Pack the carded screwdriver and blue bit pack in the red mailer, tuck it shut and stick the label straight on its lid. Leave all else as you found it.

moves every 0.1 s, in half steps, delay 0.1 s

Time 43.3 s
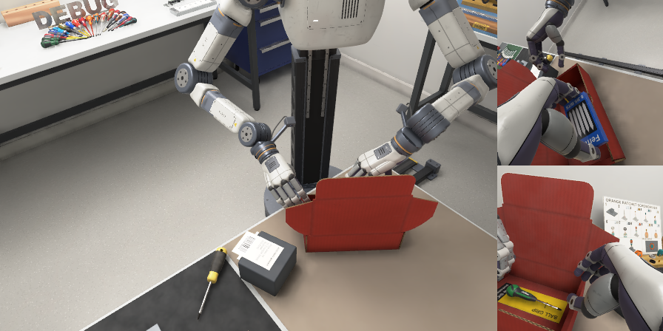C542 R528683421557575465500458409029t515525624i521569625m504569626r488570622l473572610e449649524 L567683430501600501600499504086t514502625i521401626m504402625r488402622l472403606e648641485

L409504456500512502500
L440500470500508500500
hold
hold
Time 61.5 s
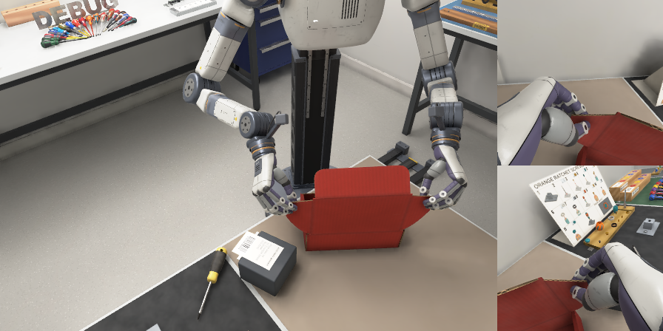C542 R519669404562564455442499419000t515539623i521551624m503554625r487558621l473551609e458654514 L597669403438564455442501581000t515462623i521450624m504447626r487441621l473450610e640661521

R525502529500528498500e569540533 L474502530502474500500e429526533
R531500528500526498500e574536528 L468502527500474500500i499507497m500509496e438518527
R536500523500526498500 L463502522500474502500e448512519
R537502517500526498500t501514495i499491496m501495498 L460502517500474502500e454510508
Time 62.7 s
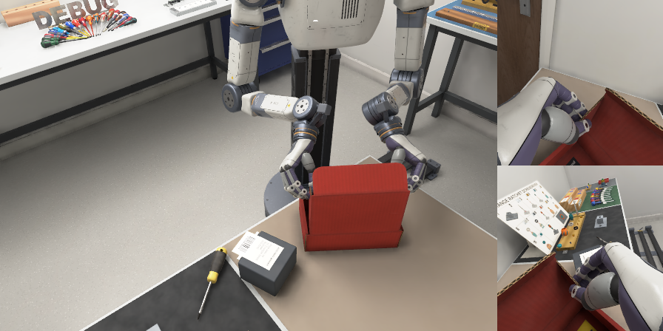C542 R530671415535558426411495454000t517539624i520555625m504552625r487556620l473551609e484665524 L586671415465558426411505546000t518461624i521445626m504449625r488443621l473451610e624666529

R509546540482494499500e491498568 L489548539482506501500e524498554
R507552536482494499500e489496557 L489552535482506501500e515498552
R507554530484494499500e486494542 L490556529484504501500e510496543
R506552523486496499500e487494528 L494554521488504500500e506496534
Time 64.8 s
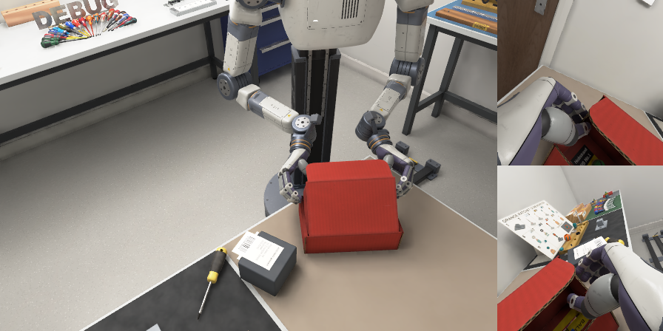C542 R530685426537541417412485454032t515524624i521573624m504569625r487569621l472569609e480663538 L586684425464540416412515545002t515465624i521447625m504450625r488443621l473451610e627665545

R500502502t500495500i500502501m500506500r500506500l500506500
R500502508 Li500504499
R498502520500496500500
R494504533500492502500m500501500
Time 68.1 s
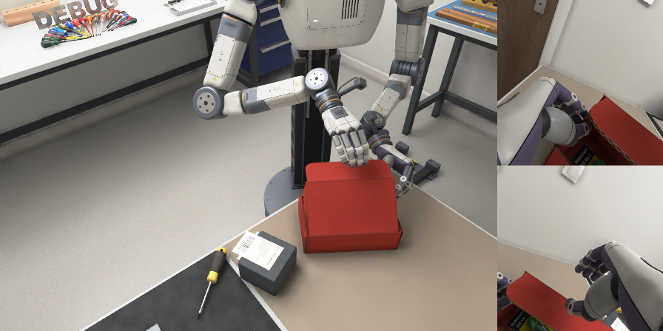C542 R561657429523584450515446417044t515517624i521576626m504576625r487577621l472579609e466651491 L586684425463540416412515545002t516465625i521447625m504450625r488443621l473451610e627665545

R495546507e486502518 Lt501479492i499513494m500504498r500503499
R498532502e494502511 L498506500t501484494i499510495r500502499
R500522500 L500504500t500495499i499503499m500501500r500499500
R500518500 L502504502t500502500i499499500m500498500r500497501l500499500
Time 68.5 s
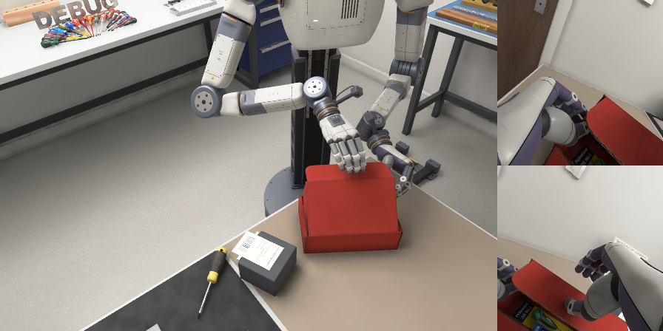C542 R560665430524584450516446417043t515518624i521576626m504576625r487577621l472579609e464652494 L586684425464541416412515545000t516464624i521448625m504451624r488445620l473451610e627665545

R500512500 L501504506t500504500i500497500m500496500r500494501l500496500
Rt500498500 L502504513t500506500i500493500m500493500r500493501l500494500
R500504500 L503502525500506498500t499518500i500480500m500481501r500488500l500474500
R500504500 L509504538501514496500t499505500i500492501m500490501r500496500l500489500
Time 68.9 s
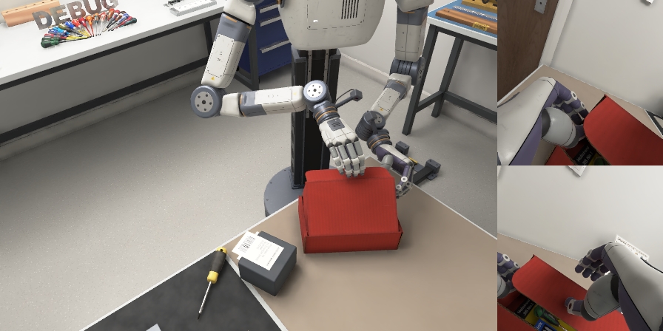C542 R560667430523584451516447417043t515519624i521576626m504576625r487577621l472579609e464652495 L586685427463541417413515546011t516469625i521442625m504446624r488438622l473446610e629664547

R500506502 L521504549499524494500t499512499i500486500m500483500r500487500l501486499
R502506502t499497500 L537504552502530490500t500501500i500497500m500494500r500495500l500495499
R502506502 L556494535512528488500t500504500i500494500m500491500r500493500l500490499e615452514
R500506500t499496500 L563482510525522488500e617448482
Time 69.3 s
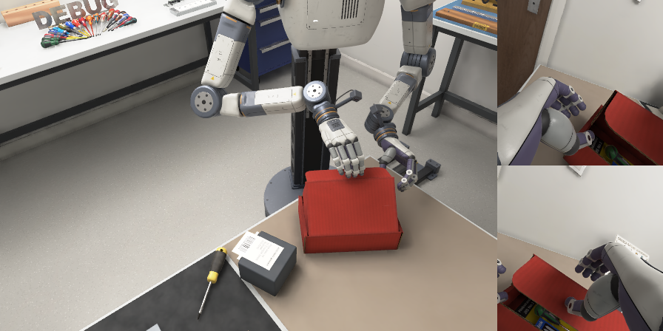C542 R560668430523584451516447417042t515519624i521576626m504576625r487577621l472579609e464652495 L592686437452545425422519560037t515480624i521428625m504429625r487427622l473428609e647657554

R500506500 L551476465530516490500e600458434
R498506500t500496501 L534476427530514490500l500499500e575470392
R498506500 L515478401529514489500e547480370
R498506500 L502480393524512490500e523484366
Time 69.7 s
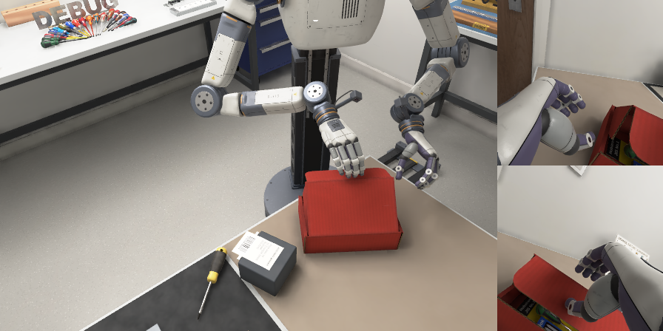C542 R560668431523584451516447417044t515517624i521576626m504576625r487577621l472579609e464652495 L600682431448560439430512571040t515481624i521426626m504425625r487425622l473423609e661651542

R500504500 L488484390522510492500e501486368
Rt499498500 L482486393522510492500
L472488393522510492500
Rt499499500 L463492395522510492500
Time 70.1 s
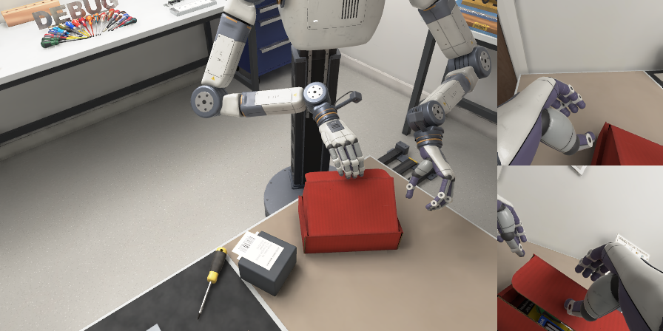C542 R560669431523584451516447417045t515516625i521576626m504576625r487577621l472579609e464652496 L598679407449573456438504578041t515481624i521426626m504425625r487425622l473423609e660647509

L450496401524510490500
L440500411527510489500e435472384
L422510438527512489500e428474399
Rt499500500 L410518469527514489500e422480418
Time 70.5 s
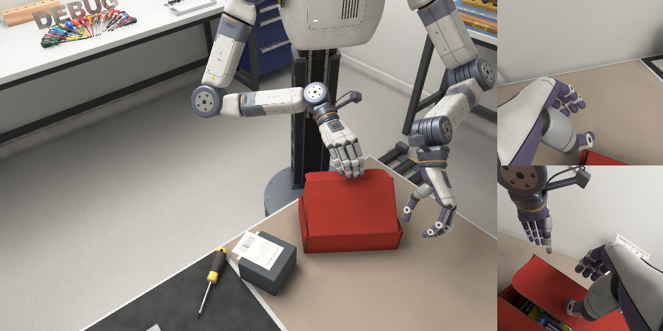C542 R560669431523584451516447417045t515516625i521576626m504576625r487577621l472579609e464652496 L588679389451583473444494582041t515481624i521426626m504425625r487425622l473423609e647643486

L409526509526512491500e432494450
L418530535522510492500e446504475
L451542533e466512498
L481550515504502499500e480512506
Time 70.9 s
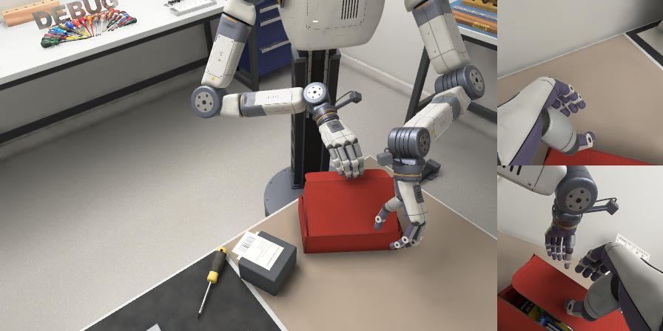C542 R560669431523584451516447417045t515517625i521576626m504576625r487577621l472579609e464653496 L570685392455589491450483585041t515481625i521426626m504425625r487425622l473423609e635643479

L500548502
Rt499500499 L502534500500500500500
Rt499501499 L502518500
Lt498501500
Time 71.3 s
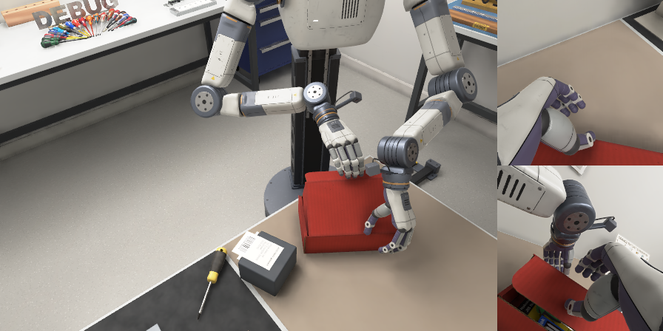C542 R560669431523584451516447417045t515517624i521576626m504576625r487577621l472579609e464652496 L569692392455589492450483585039t518479624i521426626m504425625r487425622l473423609e634644481

L500508502t497502500
Lt496502500
Lt495503500
R499508496t500501501
R498522491 Lt494503500
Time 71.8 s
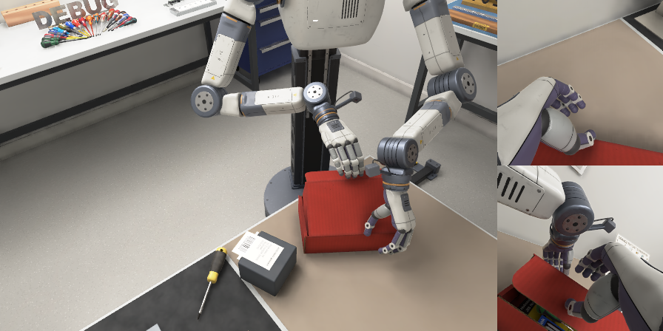C542 R560669431523584451516447417044t515517624i521576626m504576625r487577621l472579609e464652496 L569693392455589492450482585039t517479624i521426626m504425625r487425622l473423609e634644480

R498532487
R501534486
R501530486 Lt494504501
R501528486t499500500 Lt493504501
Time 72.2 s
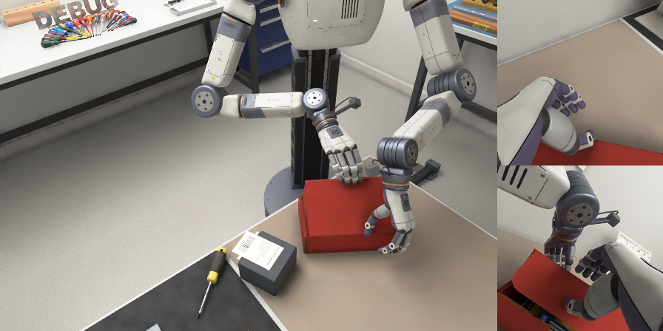C542 R560674430523584451516447417043t515518625i521576626m504576625r487577621l472579609e464653497 L569693392455589492450482585039t517479624i521426626m504425625r487425622l473423609e634644480

R499524484e499498494
R499522484 Lt493505500
R501518484 Lt492505500
R501518486t498501500 Lt492506500
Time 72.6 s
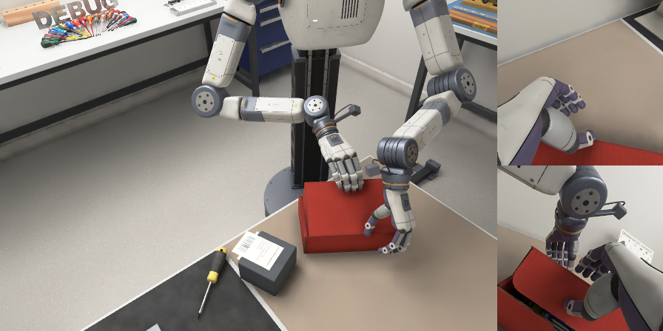C542 R560678427523584451516447417045t516516625i521576626m504576625r487577621l472579609e465653496 L569692392455589492450483585039t516479625i521426626m504425625r487425622l473423609e634644480

R500516488
R500516490 Lt492506499
R501518494t498502499
R500520500 Lt492506499
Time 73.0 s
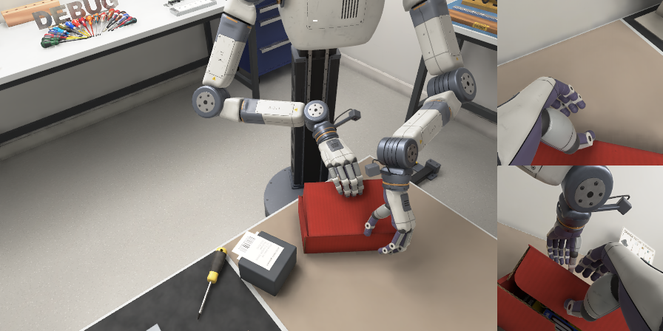C542 R560681426523584451516447417045t516516625i521576626m504576625r487577621l472579609e465653496 L569692392455589492450483585039t516480624i521426626m504425625r487425622l473423609e634644480

R499522504t497503499 Lt492506500
R499522504 Lt492506500
R502520502t497502500 Lt491506500
R501518504t497501501 Lt491507500
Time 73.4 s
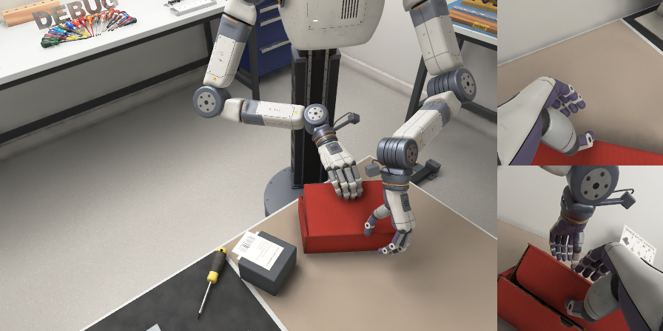C542 R560685427523584451516447417043t515518624i521576626m504576625r487577621l472579609e466654498 L569692392455589492450483585039t516480624i521426626m504425625r487425622l473423609e634644480

R500514502502500500500t498499501i500502500m500502500r500501500l500502500
R498510502510500500500
R498506502518500499500t498497500i500503500m500503500r500503500l500504500
R500506502522500500500t498497500
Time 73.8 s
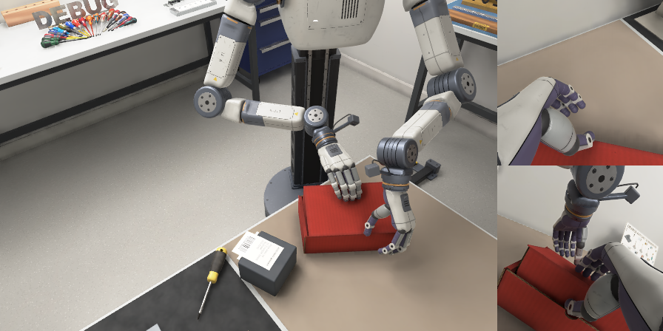C542 R560687428524586455516451414047t515516625i521578626m504578625r487578621l472580609e465654498 L569692392455589492450483585040t515480624i521426626m504425625r487425622l473423609e634644480

R499510504524500501500t498494500i500504500m500504500r500504500l500504500e497488475
R499514506528498501500t501496500i500504500e497488473
R499518506530498502500t502496500i500505500m500504501r500504500l500503500e501488476
R501520504532500502500r500503500e504490476
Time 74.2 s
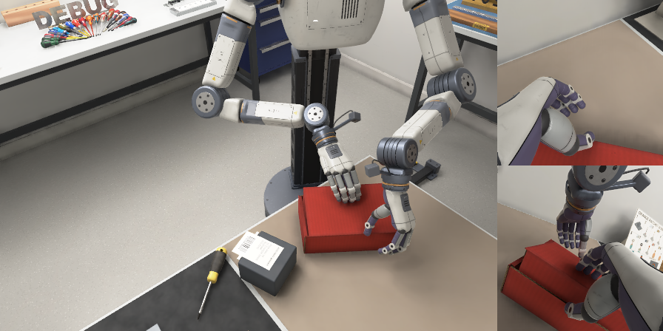C542 R560689430524593470516466407057t514511625i521582626m504584625r487582621l472585609e465652494 L569692392455589492450483585040t515481624i521426626m504425625r487425622l473423609e634644480

R501522504528500501500i500501500 Lt492506500
R502526500520500500500
R500524500512500500500 Lt493505500
hold
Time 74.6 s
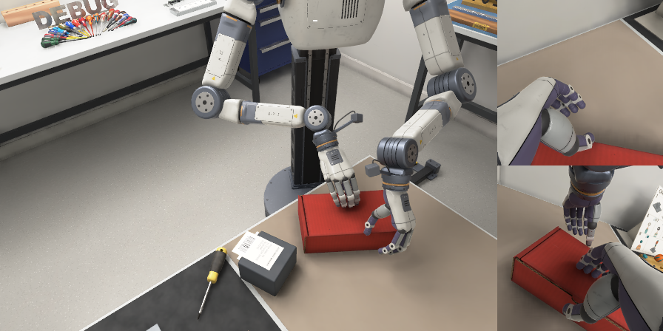C542 R560693431523596485516481403060t515510625i521584626m504586625r487584621l472586609e466651491 L569692392455589492450482585042t514482624i521426626m504425625r487425622l473423609e634644480

Lt493504500
Rm500499501 Lt494504500
hold
R502508500m500498501 L502508502
R502488502 L502500502
R498464502502498498500t500505500i500495500m500494501r500495500l500495500 L502488502
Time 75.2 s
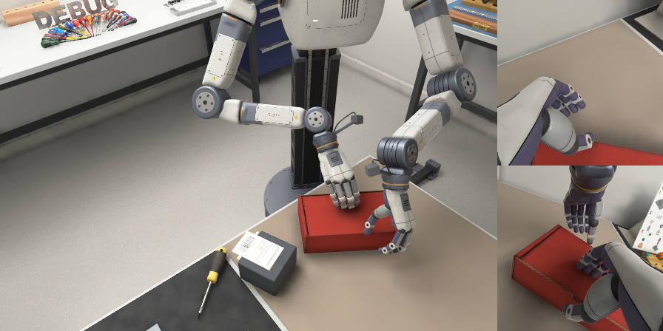C542 R559693431523596486516482403061t515509625i521584626m504586625r487585621l472586609e466651491 L569692392455589492450482585041t514482624i521426626m504425625r487425622l473423609e634644480

R483450495491488494500t500502500i500499500m499500500 L502468502t496503500
R459454490481478492500t500510499i500496499m500498499r500495500l500495500 L502448500498502500500t500506500i500494500m500495500r500495500l500495500
R428464484475474491500t500503500i500495500m500494500r500496500l500497500e399442515 L502444502495514495500t505502500
R404472478475474491500t500504500m500495500r500495500l500496500e389426526 L503450505490526490500t506500500
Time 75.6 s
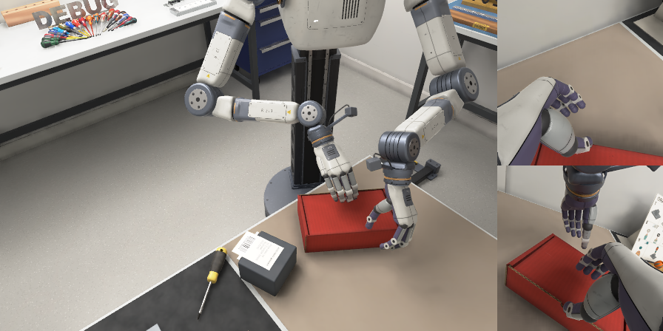C542 R556685430526595482523476406054t515513625i521582626m504583626r487580621l472581609e459647491 L570687393455589492450483585047t509486624i521425626m504424625r487424622l473422609e635643480

R391480473479476492500t500503500i500495500m500495500e394420535 L508460510486534489500
R391484471481480492500i500498500m500499500e409424538 L515468515486536489500
R389488471483482495500t501513498i499494499m500496499e425430541 L522478523488536490500t501499500
R389492471483482495500t500503500i500497500m500498500e439438541 L524482525488536490500
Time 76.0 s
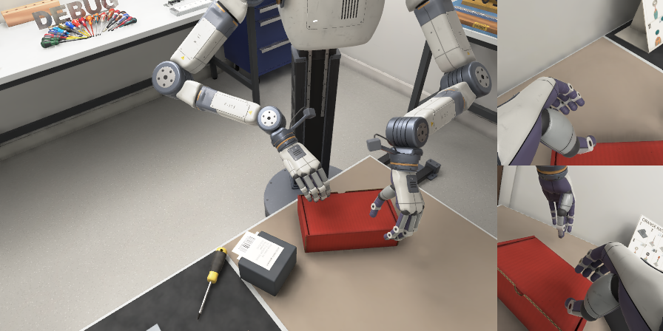C542 R533679424536589472537458417042t515519624i521575625m504577625r487575621l472577609e434628499 L572677395461592493472495596051t514486624i521420626m504420625r487421622l473418609e646639480

R390494469485482493500t500510498i500493499m500496499e455452544 L527488528486536489500
R390498467485482493500t499494501i500502500m500499500 L531492530486536489500
R390498467483484495500 L534496535488534490500
R390502467483482495500 L536498537488534490500
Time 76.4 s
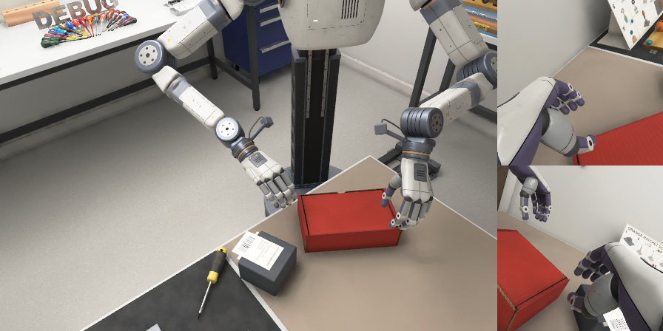C542 R513678418542585467544449426030t515527623i521570625m504574625r487575621l472577609e428621506 L577675400467594493494505600051t515486624i521420626m504420625r487421622l473418609e654636484

R390504467483482495500 L537498540486536489500e563466530
R391508463481480492500 L539498540486536489500
R395512462479478492500e519530487 L539496540488536490500
R402516461475474491500 L539494540488536490500
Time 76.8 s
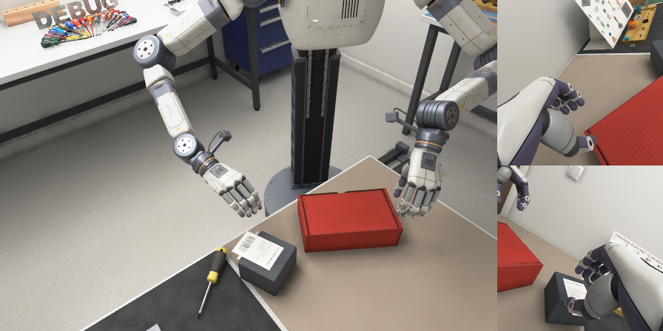C542 R490679411550578463551439439039t515520624i521574625m504574625r487575621l472577609e427621510 L585675408472596491519514597051t515486624i521420626m504420625r487421622l473418609e667630490

R429524466475472491500 L540492538488534490500
R457526471475474491500 L536490535488532490500
R485520483485484495500 L522494523493522495500
L508496510
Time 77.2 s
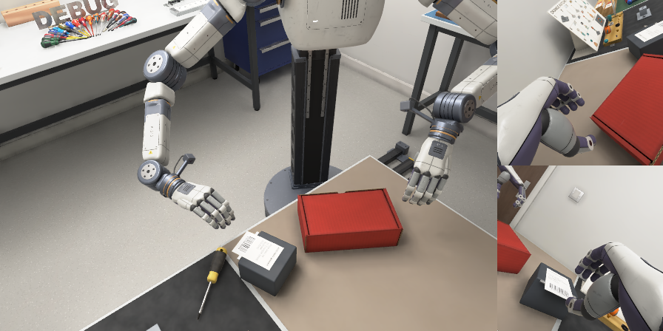C542 R475683404563567460556426463039t515519624i521574625m504574625r487575621l472577609e437632499 L594673417478597488545521587051t515486624i521420626m504420625r487421622l473418609e679620497

R500502500
L500500500
hold
hold
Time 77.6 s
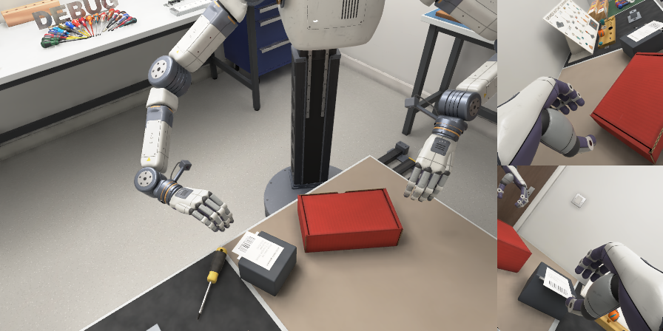C542 R475683403563567460556425464039t515519624i521574625m504574625r487575621l472577609e437632499 L594672417478597489547521586051t515486624i521420626m504420625r487421622l473418609e679620497

hold
hold
hold
R525530486
R548558472t500505500i500496500m500496500r500495500l500496500
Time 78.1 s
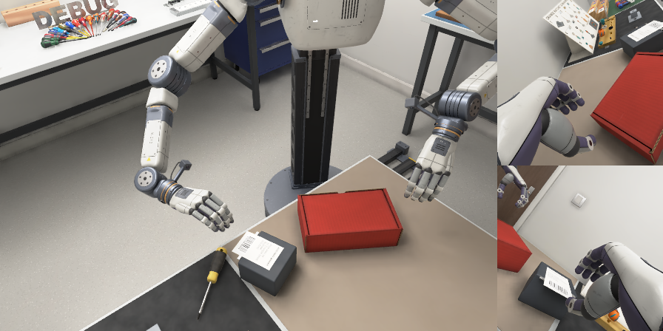C542 R475684403563567460556426464039t515519624i521574625m504574625r487575621l472577609e438633497 L594673417477597489547521586051t515486624i521420626m504420625r487421622l473418609e679620497

R555558468
R542538471t500505500i500496500m500496500r500495500l500496500
R530522481t500504500i500496500m500496500r500496500l500495500
R521510488t500501499i500501500m500500501
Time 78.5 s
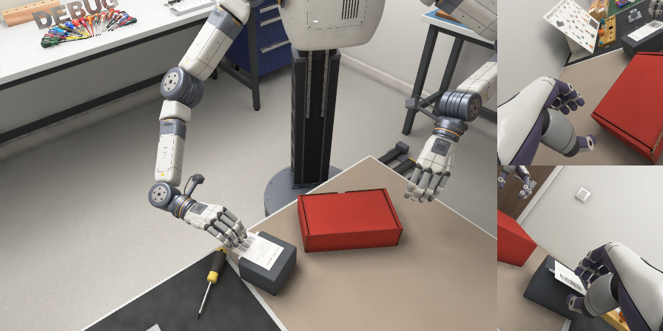C542 R485694397563567460556426464030t515525624i521570625m504570625r487570621l472573609e448639490 L594673417477597489547521586051t515486624i521420626m504420625r487421622l473418609e679620497

Rt501507499i500497500m500499500
Rt500503500i500499500
Rt501509498i500495499m500497499
R500500500t500502500i500496500m500495500r500495500l500495500
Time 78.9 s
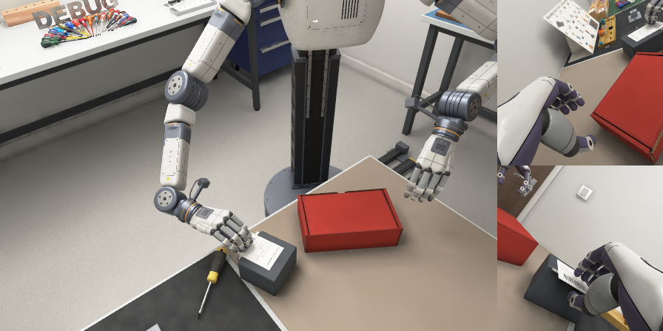C542 R487694396563567460556426464023t515529624i521567625m504568625r487568621l472570609e449639489 L594673417477597489547521586051t515486624i521420626m504420625r487421622l473418609e679620497

Rt500502501
Ri500498501m500496501r500495500l500494500
Rt499502500i500497500m500495500r500495500l500494500
Rt500504500i500496500m500495500r500495500l500494500
